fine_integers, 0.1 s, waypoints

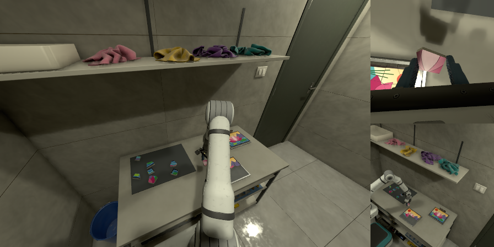R 513 -267 61, 1 0 -100, 98 20 1, 48. Base. Camera 5 115 824, 76 -32 -56, -39 -92 0
51259,-26696,6063,19889,24262,140,4759,0,0,0

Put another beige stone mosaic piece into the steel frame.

49764,-28583,6114,21973,22338,-25,4316,10,-1,1
